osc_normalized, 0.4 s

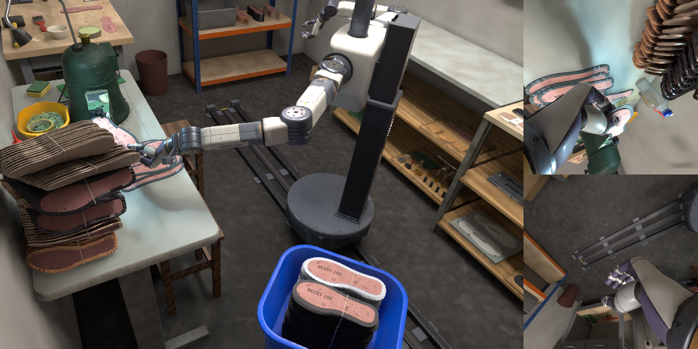R 460 -566 885, 92 -23 -31, -30 7 -95, 21, tips 15 29 124, 21 64 125, 3 65 125, -12 65 122, -28 67 109. L 522 787 905, 98 15 12, -11 -6 99, 0, tips 16 -36 125, 22 -50 126, 4 -51 123, -13 -51 121, -28 -49 109. Base. Camera -266 1539 1706, 30 -70 -65, -89 -45 6

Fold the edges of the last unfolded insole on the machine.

[0.000, 0.000, 0.000, 0.000, 0.000, 0.000, 0.56, 0.000, 0.000, 0.000, 0.000, 0.000, 0.000, 0.000, 0.000, 0.000, 0.000, 0.000, 0.000, 0.000, 0.000, 0.000, 0.000, 0.000, 0.000, -0.001, 0.000, -0.007, 0.99, 0.000, 0.000, 0.000, 0.000, 0.000, 0.000, 0.000, 0.000, 0.000, 0.000, 0.000, 0.000, 0.000, 0.000, 0.000, 0.000, 0.000, 0.000]
